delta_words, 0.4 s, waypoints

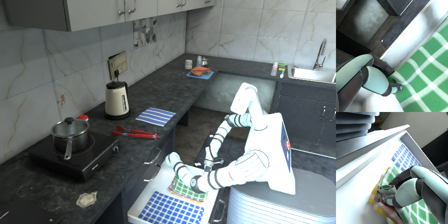R 276 1108 1201, 1 100 0, -41 1 -91, 10, tips 13 28 104, 17 51 105, 4 52 105. L 104 1100 1280, 0 100 0, -42 0 -91, 14, tips 13 -26 105, 18 -53 106, 3 -53 105. Base. Camera 1597, 1 45 89, 100 -2 0

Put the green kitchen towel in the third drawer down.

R right 3 away 6 tipaway 0 open 14t500493500i500506500m500506500 L right 3 up 1 away 7 tipaway 0 open 9t500505500i500495500m500496500 B500500500
